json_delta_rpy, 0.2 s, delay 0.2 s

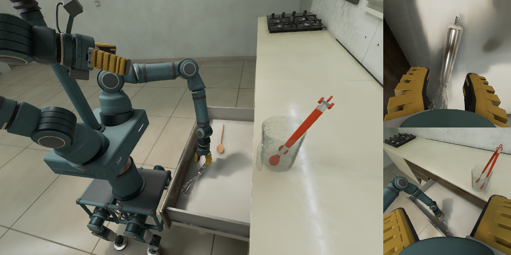R 373 -151 801, 63 64 -44, 69 -72 -4, 87. L 449 183 68, -8 -26 -96, 95 -30 0, 50. Camera 654 -563 941, -24 75 -62, 97 22 -12

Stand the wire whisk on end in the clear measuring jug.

{"left": {"position": {"x": -2.8, "y": -10.8, "z": -16.0}, "grip": 0.56}}
